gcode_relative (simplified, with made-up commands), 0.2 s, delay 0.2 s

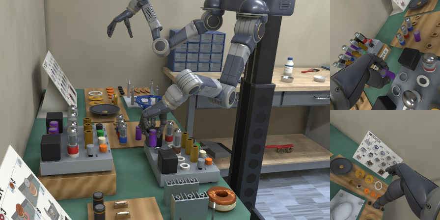R 540 -376 375, 0 0 -100, 100 0 0, 96, tips 15 -12 123, 21 106 124, 4 106 125, -13 107 122, -28 104 102. L 518 416 127, 0 0 -100, -85 52 0, 19, tips 16 -31 124, 24 -65 125, 6 -65 126, -10 -41 57, -22 -42 51. Base. Camera 774 1481 595, -25 -91 -33, -97 25 6

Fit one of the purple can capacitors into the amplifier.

T2 G91 G1 X-9.1 Y12.6 Z-9.3 A0.3 B0.3 C0.5 S4.3
